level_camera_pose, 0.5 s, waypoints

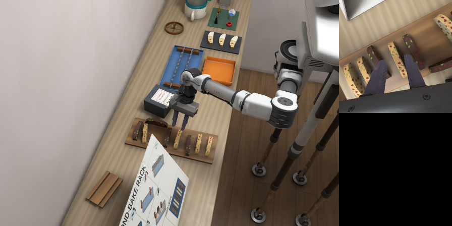R 60 1128 856, -18 92 -34, -88 1 48, 32. Base. Camera 2107, 1 77 63, 100 -2 0
R515782464482592466412501548032 B500500500

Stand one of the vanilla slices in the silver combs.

R515797464490592462404501527032
